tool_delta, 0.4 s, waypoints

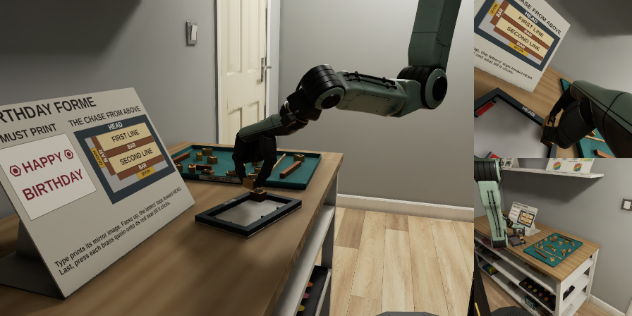R 33 281 939, -12 99 9, -79 -15 60, 13, tips 20 35 148, 21 80 150, 8 54 76, -14 52 67. Base. Camera 349, 0 24 97, 100 0 0

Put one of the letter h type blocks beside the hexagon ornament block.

R506495500500500500487t501509498i501491498m500499501r500500500
